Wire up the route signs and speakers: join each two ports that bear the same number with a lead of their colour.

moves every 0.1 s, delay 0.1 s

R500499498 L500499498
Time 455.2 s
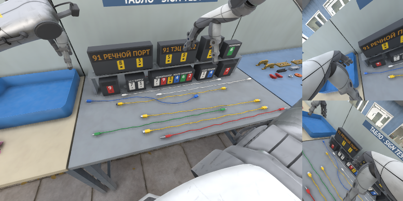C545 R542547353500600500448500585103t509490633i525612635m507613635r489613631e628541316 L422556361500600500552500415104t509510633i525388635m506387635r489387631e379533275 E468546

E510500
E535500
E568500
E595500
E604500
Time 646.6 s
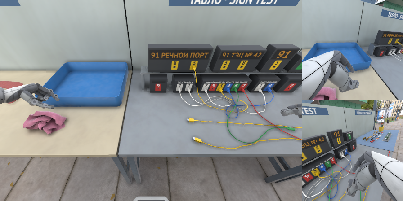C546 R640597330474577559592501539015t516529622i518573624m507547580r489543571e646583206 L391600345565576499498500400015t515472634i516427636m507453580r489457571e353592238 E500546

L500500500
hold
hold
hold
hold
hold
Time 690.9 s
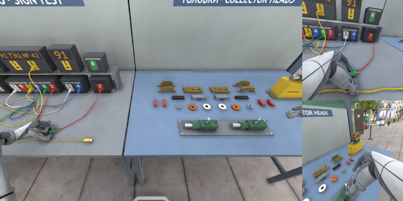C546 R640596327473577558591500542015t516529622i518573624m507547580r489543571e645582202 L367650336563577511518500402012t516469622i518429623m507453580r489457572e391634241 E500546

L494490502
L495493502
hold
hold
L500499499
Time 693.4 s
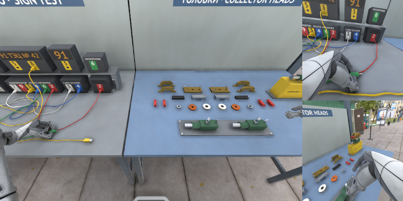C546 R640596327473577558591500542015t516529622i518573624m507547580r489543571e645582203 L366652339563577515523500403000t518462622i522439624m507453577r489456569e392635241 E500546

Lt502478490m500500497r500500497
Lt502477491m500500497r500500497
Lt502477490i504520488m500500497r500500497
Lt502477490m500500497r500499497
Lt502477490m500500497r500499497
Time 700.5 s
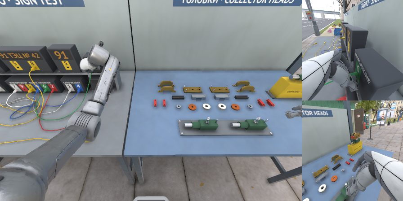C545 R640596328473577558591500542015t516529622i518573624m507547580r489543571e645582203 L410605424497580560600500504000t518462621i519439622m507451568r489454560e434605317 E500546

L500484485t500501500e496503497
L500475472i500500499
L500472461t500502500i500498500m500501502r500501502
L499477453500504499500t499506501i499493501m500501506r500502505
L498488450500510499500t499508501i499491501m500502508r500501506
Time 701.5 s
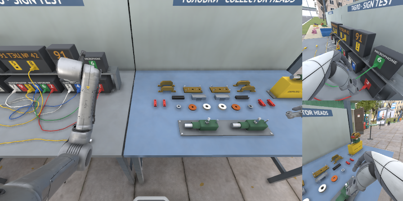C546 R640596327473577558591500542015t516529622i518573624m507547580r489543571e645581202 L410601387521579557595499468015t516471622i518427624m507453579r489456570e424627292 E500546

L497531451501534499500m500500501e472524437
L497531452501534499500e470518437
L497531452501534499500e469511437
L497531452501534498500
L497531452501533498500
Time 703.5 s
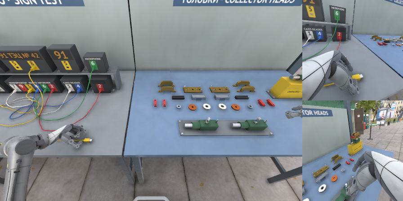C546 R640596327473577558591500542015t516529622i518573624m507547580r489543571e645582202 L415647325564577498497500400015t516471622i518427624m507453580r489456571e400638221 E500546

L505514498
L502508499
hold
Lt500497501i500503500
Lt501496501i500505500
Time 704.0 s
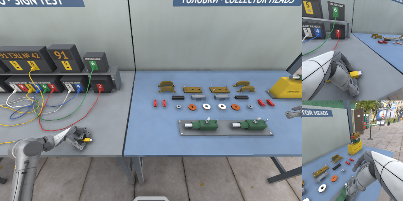C545 R640596328473577558591500542015t516529622i518573624m507547580r489543571e645582203 L417651325564577498497500400014t516471621i518427623m507453580r489456571e403639220 E500546

hold
Lt500496501i500505501
Lt500496501i500504501
Li500505500
Lt501496500i501505500
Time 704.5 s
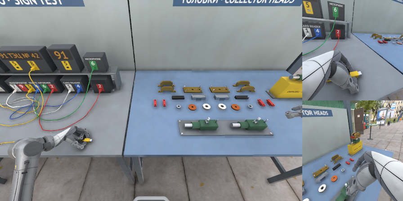C545 R640596328473577558591500542015t516529622i518573624m507547580r489543571e645582203 L417651325564577498497500400006t517466622i518434624m507453580r489456571e403639220 E500546

Lt500496499i501505498
Lt501487496i502513494m500500497r500500498
Lt502479492i504520488r500500497
Lt502477491i504521487m500500496r500500497
Lt502477491i504520488m500500497r500500497
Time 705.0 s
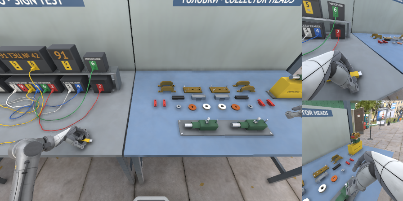C545 R640596328473577558591500542015t516529622i518573624m507547580r489543571e645582203 L417651325564577498497500400003t517465621i519437623m507453577r489456569e403639220 E500546

Lt502477491m500500497r500500497
Lt502477492m500500497r500500497
Lt502478492m500500497r500499497
L499496500t502478492m500500497r500499497
L499486500t502478492m500500497r500499497
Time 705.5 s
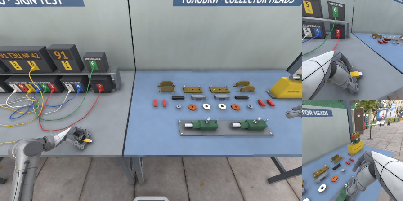C545 R640596328473577558591500542015t516529622i518573624m507547580r489543571e645582203 L417651325564577498497500400003t517464621i520437623m507453572r489456564e403639220 E500546

L499473501500499499500t502480492i503519489m500500497r500499497e494498507
L497464502500498499500t501486495i501514493m500500497e491497511
L491463510500492500500t501490497i501509496m500499498r500499498e491498517
L483469523499484500500t501490497r500499499e496501523
L476475535499477500500t501489497i502511495m500498499e503504531
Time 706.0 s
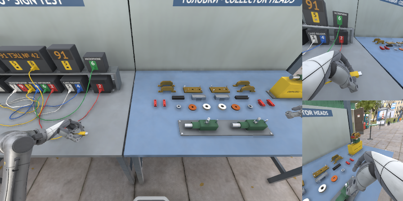C546 R640596327473577558591500542015t516529622i518573624m507547580r489543571e645581203 L414636329564577503506499400004t517464622i519437623m507453568r489454560e399638224 E500546

L472478542499473500500t501486495i503513493e508505537
L470478545500470500500t501484494i503515492e511504543
L469478546500469500500t501482493i503517490e513502548
L469478547499469501500t502480492i503519489e514499552
L470477547499469501500t502478491i503521487
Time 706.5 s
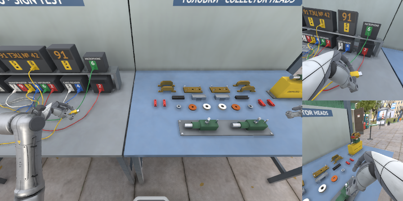C546 R640596327473577558591500542015t516529622i518573624m507547580r489543571e645581202 L399624353556576533553497416004t517464621i522437623m507451567r489454560e403639244 E500546

L470477547499468501500t502478491
L470478547499468501500t502478491
L471478548499468501500t502478491i504521488
L471478549499469501500t502478491
L471477549499469501500t502478491
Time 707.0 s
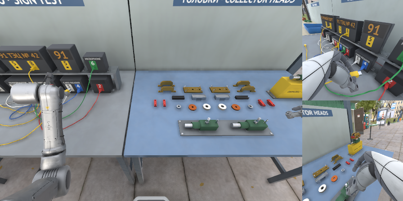C546 R640596327473577558591500542015t516529622i518573624m507547580r489543571e645582202 L382613379530577556590495457004t517464622i519437623m507451567r489454560e409633274 E500546

L471477549499468501500t502478491e508464558
L475480545499472502500t502478491
L480486540499478502500t502478491
L486493535500485501500t502478491
L492501532500492501500t502478491
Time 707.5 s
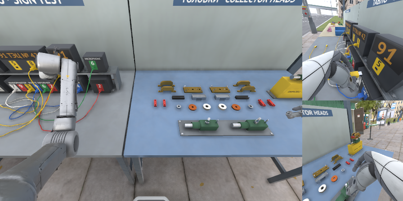C546 R640596327473577558591500542015t516529622i518573624m507547580r489543571e645581201 L368603403502579561600495503004t517464622i520437623m507451567r489454560e413615302 E500546

L497505528500496501500t502478491
L499507524t502478491
L499506516t502478491
L499503507t502478491
Lt501480492i502519489
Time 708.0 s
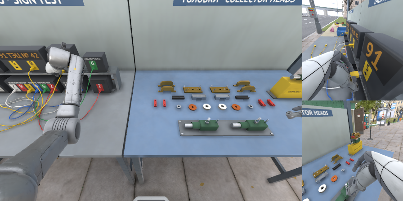C546 R640596327473577558591500542015t516529622i518573624m507547580r489543571e645582201 L367606416498579561600496509004t517464622i520437623m507451567r489454560e415606311 E500546

Lt501486495i501514493
Lt500491497i500509496r500499499
Lt500491497r500499500
Lt500490497
Lt500490497
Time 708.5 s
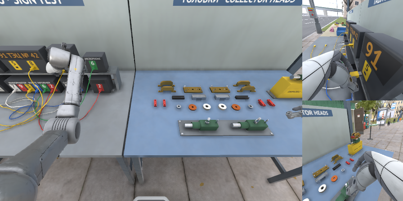C546 R640596327473577558591500542015t516529622i518573624m507547580r489543571e645582201 L367606416498579561600496509004t517464622i519437624m507451567r489453560e415606311 E500546

Lt500490497
Lt500490497
Lt500490496
L499499501500502500500t500490496
L499499504500504502500t500490497
L499498505500504502500t500490497
L499499505t500490497
L499499505t500490497r500501500
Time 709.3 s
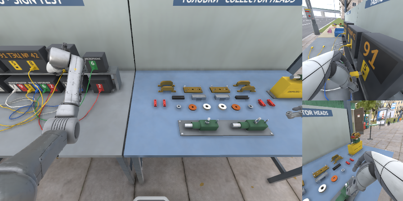C546 R640596327473577558591500542015t516529622i518573624m507547580r489543571e645582201 L367606417499579561600498505004t517464622i519437624m507451567r489453560e415605312 E500546

L499499505t500490497
L499499503t500490497
Lt500490497
Lt500488496i502512494
Lt500485495i502514493
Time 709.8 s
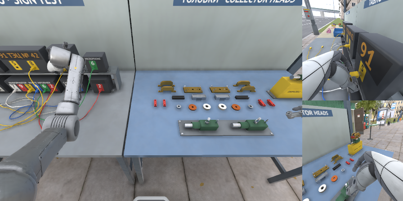C546 R640596327473577558591500542015t516529622i518573624m507547580r489543571e645582202 L367605420499579561600498504004t517464622i519437624m507451567r489454560e415603313 E500546

Lt501482494i503517491
L500500502t502474488i505524484m500501501r500500501
L500500506t503468484i507529479
L501500508t503468484
L501500509t503468484i506530479
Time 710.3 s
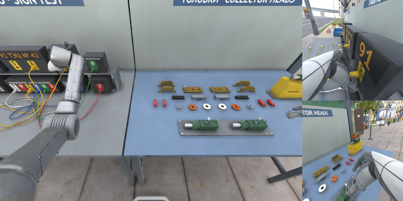C546 R640596327473577558591500542015t516529622i518573624m507547580r489543571e645582202 L367606421499579561600498504003t517464622i519437623m507452568r489454561e415603314 E500546

L502500511t503468484r500500499
L501501512t503468484
L501500510t504468484m500499499
Lt504467484
Lt504467484
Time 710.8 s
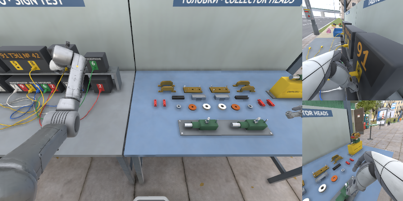C545 R640596328473577558591500542015t516529622i518573624m507547580r489543571e645582203 L367606424499579561600498505004t517464622i519437623m507451568r489454560e415600317 E500546

Lt504467484i507530479
Lt504467484
Lt504467484
Lt504467484
Lt504469485i507529480
R497500503500497500500 L501500505t501484494i503515492
R494501506500491500500 L500499500t500501500i500501500
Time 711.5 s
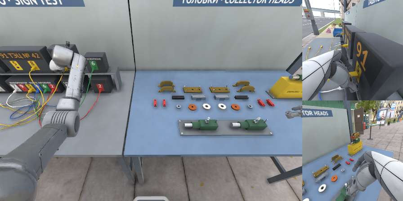C545 R640596328473577558591500542015t516529622i518573624m507547580r489543571e645582203 L367606424498579561600498505004t517464622i519437623m507451567r489454560e415600317 E500546

R490502510500483500500 L500494494i500499500
R485503512500476500500 L500487488t500501500
R481503513500470500500 L500478477t500501500i500500499e494507493
R479503514501467500500 L500472466
R478502516501466500500 L499473455500501500500t499504500i499495500m500501504r500501504
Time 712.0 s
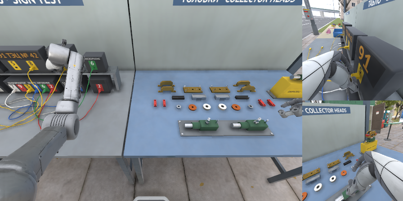C546 R633598332455577545571501570015t516529622i518573624m507547580r489543571e648574202 L367601418499579562600498504006t517465622i519435623m507451567r489454560e414603313 E500546

R478503518500466500500 L498478447500503500500t499506500i499492500m500502508r500503507
R479503519500468500500 L495486440500506499500t499505500m500501509r500503507
R480502518501470500500e507484546 L493496437500509499500m500501508r500501506e486529466
R483500514501475500500e504506539 L492502435500511500500i500499501r500500505e483530460
R487499509501482500500e502512530 L491504433500512500500m500500503e484528458
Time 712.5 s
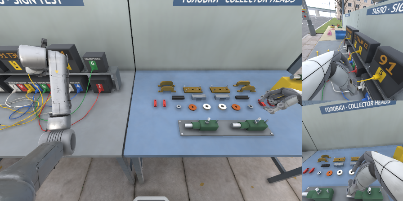C546 R621600341437577513520500598015t516529622i518573624m507547580r489543571e654553221 L366591391504578563600498496015t516471622i518427623m507453577r489457568e410615300 E500546

R492499504500490500500 L491504432500513500500e486525458
R496499500500496500500 L491504432500513500500e487522458
L491504433500512500500e488519457
L491505434500512500500e488517457
L492505437500512500500e489514458
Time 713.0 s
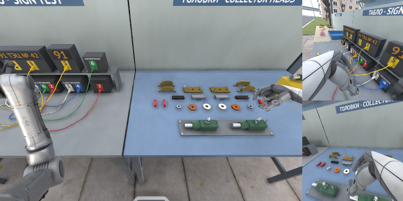C546 R618601343436576502502500600015t516529622i518573624m507547580r489543571e655557229 L363594356517577561597499475015t516472622i518427624m507453580r489456571e403629278 E500546

L493504441500511500500
L494502453500509500500
L495502466500507500500
L497502480
L498501491
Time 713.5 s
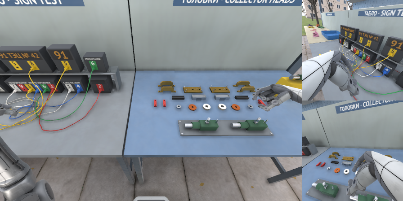C546 R618601343436576502503500600015t516529622i518573624m507547580r489543571e655557229 L360595330526577559591501458015t516472622i518427624m507453580r489456571e399635260 E500546

hold
R499499499
hold
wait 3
R499498498
hold
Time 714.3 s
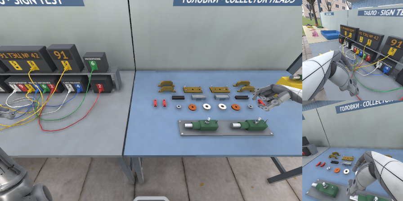C546 R618601343436577502503500600015t516529622i518573624m507547580r489543571e655557229 L360596328527577558590500457015t516472622i518427624m507453580r489456571e398635258 E500546

hold
R499499499
hold
B500503500
B500509500
B500516500
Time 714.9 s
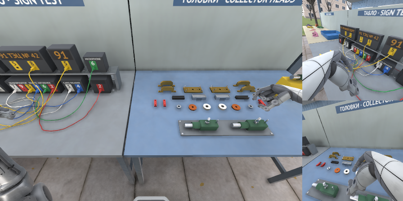C546 R617601343436576502503500600015t516529622i518573624m507547580r489543571e655557229 L359595328527577558590500457015t516472622i518427624m507453580r489456571e398635258 E500546

B500522500
B500528500
B500534500
R499499499 B500539501
B500544501
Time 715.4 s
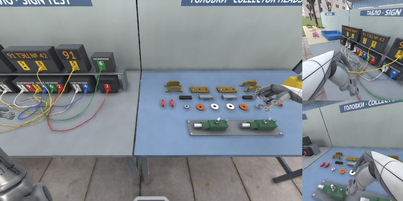C546 R617601343436576502503500600015t516529622i518573624m507547580r489543571e656557229 L359596328527577558591500457015t516472622i518427624m507453580r489456571e400635258 E500546

B500549500
B500554500
B500559501
B500562501
B500566500
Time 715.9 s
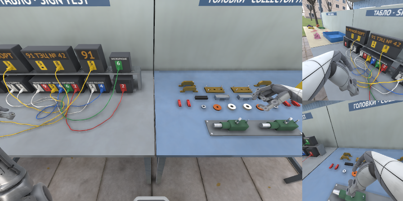C546 R617601343436576502503500600015t516529622i518573624m507547580r489543571e658557229 L359596328527577558591500457015t516472622i518427624m507453580r489456571e401635258 E500546

B500569500
B500571501
B500572501
B500574501
B500575501
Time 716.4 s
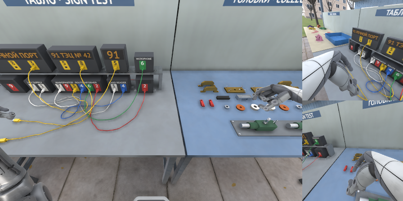C546 R618601343436577502503500600015t516529622i518573624m507547580r489543571e659557229 L360596328527577558590500457015t516472622i518427624m507453580r489456571e402635258 E500546

B500575501
B500575500
B500574500
B500573501
B500571501
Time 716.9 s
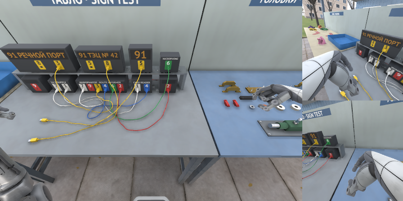C546 R618600343436577502503500600015t516529622i518573624m507547580r489543571e659557229 L360596328527577558590500457015t516472622i518427624m507453580r489456571e402635259 E500546

B500569501
B500567500
B500563500
B500559501
B500555501
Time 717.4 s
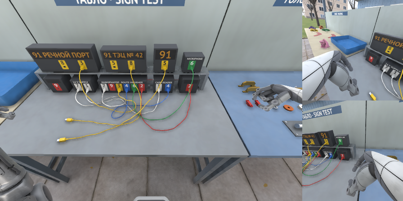C546 R618600343436577502503500600015t516529622i518573624m507547580r489543571e659557229 L360596328527577558590500457015t516472622i518427624m507453580r489456571e402635259 E500546

B500551500
B500546500
B500540501
B500535501
B500529500
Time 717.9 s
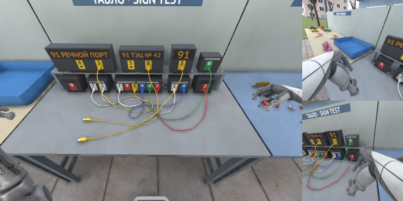C546 R618600343436577502503500600015t516529622i518573624m507547580r489543571e657557229 L360596328527577558590500457015t516472622i518427624m507453580r489456571e401635259 E500546

B500524500
B500517500
B500511500
hold
L502498499 B500504500
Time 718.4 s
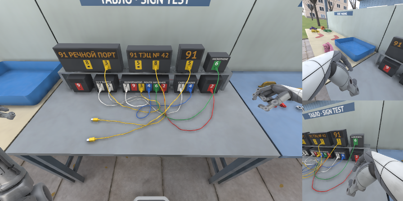C546 R618600343436577502503500600015t516529622i518573624m507547580r489543571e656557229 L360596328527577558590500457015t516472622i518427624m507453580r489456571e399635259 E500546

B500508500
B500514500
B500521500
L496502499500501499500 B500527500
B500533500
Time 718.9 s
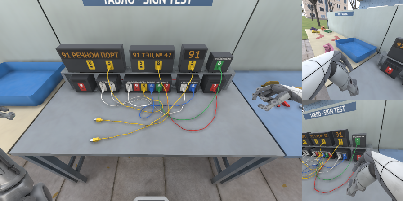C546 R617601343436576502503500600015t516529622i518573624m507547580r489543571e656557229 L359596328527577558590500457015t516472622i518427624m507453580r489456571e399635258 E500546

B500539500
B500545500
L498500499 B500549500
B500554500
B500558500
